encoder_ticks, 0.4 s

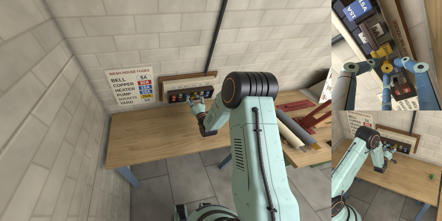R joints 5 46 118 -13 -81 -122, 637 1 991, 99 15 0, -12 82 -56, 38, tips 0 -27 147, 23 14 146, -24 13 146. Torso joints 286. Base. Head -3 48. Camera 50 207 1535, 67 -3 -75, -4 -100 0
2103,2569,3392,1894,1123,664,38,0,-27,147,23,14,146,-24,13,146,286,0,0,2048,2020,2597

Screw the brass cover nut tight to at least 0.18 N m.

2103,2569,3390,1895,1125,184,19,0,-19,146,14,8,146,-16,9,146,286,0,0,2048,2019,2597
